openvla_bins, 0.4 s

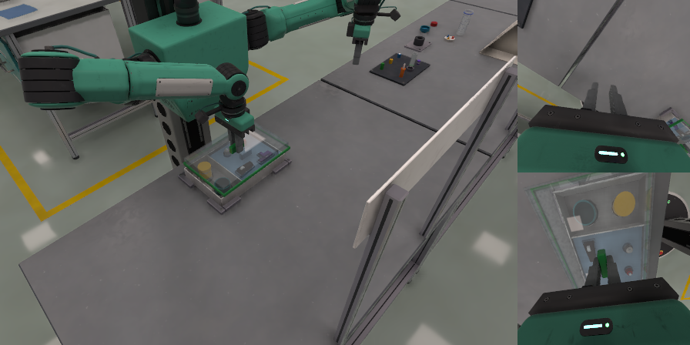R -63 -74 981, 3 70 71, -71 -49 51, 13. L 328 -382 1152, 2 70 71, -26 69 -67, 22. Base. Camera 749, -3 -70 -71

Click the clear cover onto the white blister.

120 131 138 127 128 128 20 128 128 128 128 128 128 52 128 128 128
